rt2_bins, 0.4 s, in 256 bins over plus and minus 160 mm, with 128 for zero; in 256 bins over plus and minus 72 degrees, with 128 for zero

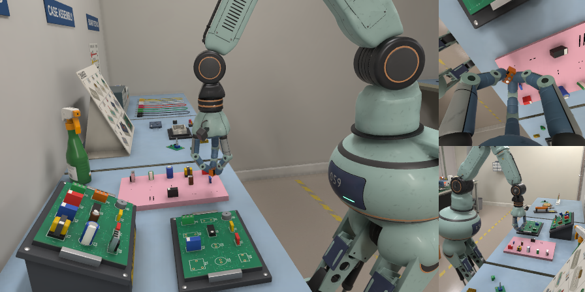R 394 -86 86, 0 -1 -100, 54 -84 1, 7, tips 0 -18 145, 7 6 143, -6 5 144. Base. Camera 587 687 400, -25 -92 -31, -96 27 -3

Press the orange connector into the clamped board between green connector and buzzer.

0 137 154 144 128 129 184 245 128 128 128 129 127 128 128 127 129 128 128 128
